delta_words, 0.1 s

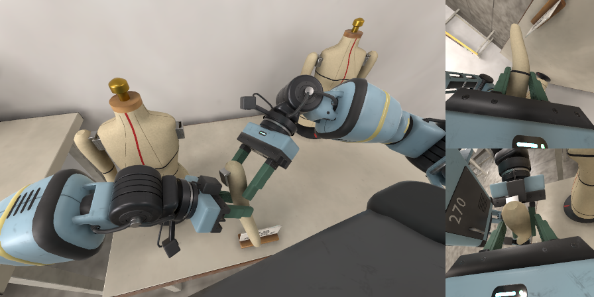R 31 313 188, -57 54 -62, -52 34 78, 60. L 38 369 170, 80 57 19, -46 38 80, 37. Base. Head -22 48. Camera 602, 0 74 67, 100 0 0

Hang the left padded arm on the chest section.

R left 1 down 1 near 1 tipaway 0 L right 0 close 37 B500500500 E501500
